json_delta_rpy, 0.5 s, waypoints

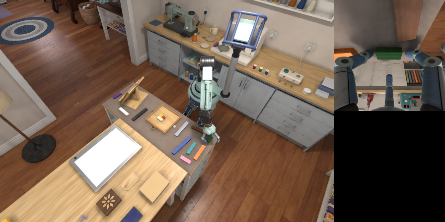R 373 372 887, 2 42 -91, -85 48 21, 81, tips 0 -49 147, 42 24 147, -42 24 147. Base. Camera 1129 563 2126, -47 -40 -79, -65 76 0

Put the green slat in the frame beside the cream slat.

{"arm": {"position": {"x": 0.5, "y": 0.0, "z": 0.1}, "rotation": {"roll": 0.1, "pitch": -0.1, "yaw": 0.0}, "grip": 0.33, "thumb": {"thumb_x": 0.0, "thumb_y": 12.7, "thumb_z": 0.0}, "index": {"index_x": -10.4, "index_y": -6.3, "index_z": 0.0}, "middle": {"middle_x": 10.4, "middle_y": -6.2, "middle_z": 0.0}}, "base": {"forward": -0.1, "left": 0.1, "turn_left": 0.0}}
